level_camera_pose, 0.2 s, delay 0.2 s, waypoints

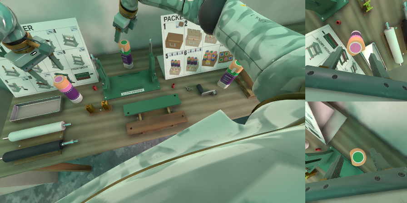R -145 386 569, -39 90 18, 43 1 90, 68. L -388 389 337, 0 100 0, -49 0 -87, 68. Base. Camera 584, 0 88 48, 100 0 0
R464597392461590518543501590068 L403597334500600500451500413068 B500500500

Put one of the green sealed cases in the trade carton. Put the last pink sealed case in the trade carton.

R464599392461590518543501590068 L403600334500600500450500413068 B500501500
